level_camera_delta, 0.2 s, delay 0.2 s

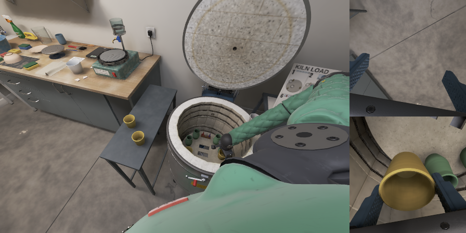R 366 944 431, 17 98 5, -26 0 97, 71. L -866 214 40, 0 100 0, -87 0 -50, 110. Base. Head -30 50. Camera 1267, 0 77 64, 100 0 0

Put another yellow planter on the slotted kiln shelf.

R500573499500500500495 L500500500 B500500500
